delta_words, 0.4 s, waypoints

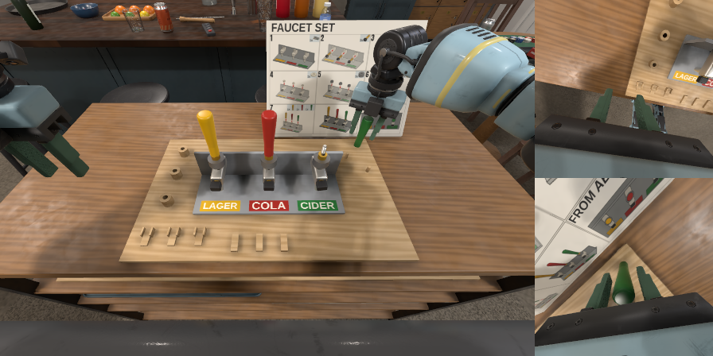R 262 375 467, 0 100 0, 87 0 -50, 44. L -317 246 219, 0 100 0, 100 0 0, 40. Base. Head 0 51. Camera 438, 0 78 63, 100 0 0

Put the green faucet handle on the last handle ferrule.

R right 0 close 38 L right 0 tipaway 0 B499500500
